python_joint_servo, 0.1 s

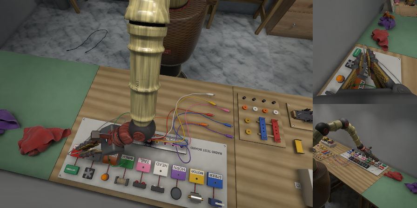R joints 0 55 20 71 -90 53 -39, 802 -220 111, 33 -79 -51, -92 -39 0, 11. Torso joints 285. Base. Camera 817 70 680, -41 -9 -91, -18 98 -1
arm.servo_j([0.001, 0.963, 0.352, 1.243, -1.574, 0.917, -0.685])
arm.gripper.move(0.011)
torso.move(0.285)
base.move(0.000, 0.000, 0.000)

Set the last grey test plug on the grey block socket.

arm.servo_j([0.007, 0.999, 0.366, 1.213, -1.653, 0.887, -0.654])
arm.gripper.move(0.000)
